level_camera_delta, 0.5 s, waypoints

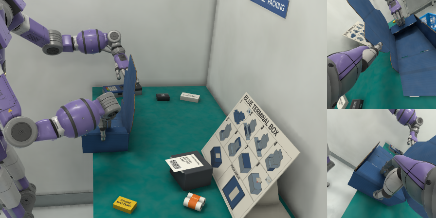R -189 741 1257, -2 99 14, -18 -14 97, 58, tips 15 10 124, 21 83 125, 3 83 125, -12 84 121. L -152 700 1649, 7 99 -11, -51 14 85, 29, tips 56 -104 74, 26 -143 97, 4 -153 102, -18 -145 98. Base. Camera 1646, 3 45 89, 100 -6 0

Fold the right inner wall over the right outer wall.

R500500500500500500499t500501500i499500501m501500500r500500500 L473493497500500500499t500500500i500500500 B500500500
